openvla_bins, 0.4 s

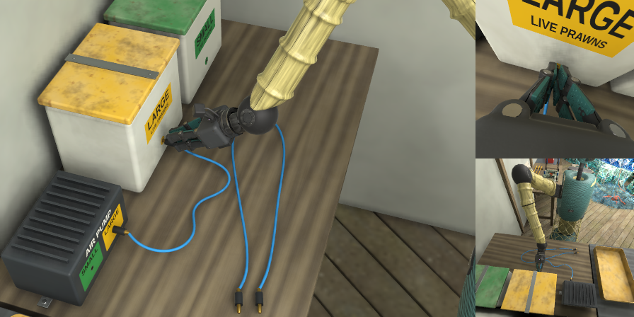R -136 -45 1480, -77 21 60, 31 -70 64, 7. Base. Camera 1933, 0 -67 -74

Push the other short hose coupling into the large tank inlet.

116 126 130 128 128 128 1 128 128 128
